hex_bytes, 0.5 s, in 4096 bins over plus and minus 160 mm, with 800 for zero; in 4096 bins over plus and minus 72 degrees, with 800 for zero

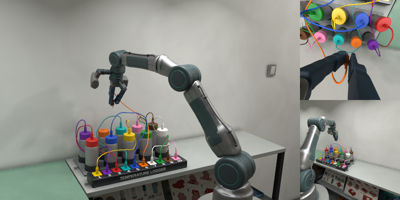R -185 368 1545, -17 94 29, -93 -6 -36, 11. Base. Camera 691, 1 22 98, 100 -3 0

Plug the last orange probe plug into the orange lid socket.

8DE9AEC8083E7BC88DFEE800800800
